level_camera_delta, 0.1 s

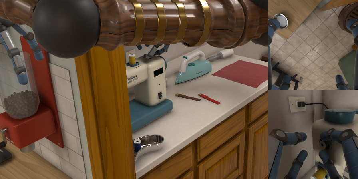R 13 622 1759, -48 73 48, -16 46 -87, 51, tips 0 -35 179, 37 0 179, 0 35 178, -34 0 179. L -368 345 919, 0 100 0, 72 0 69, 195, tips 0 110 179, 110 0 179, 0 -110 179, -110 0 179. Camera 953, -3 43 90, 100 8 0

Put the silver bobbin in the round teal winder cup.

R508486493500500500509t500494500i505500500m500506500r493500500 L500500500500500500500
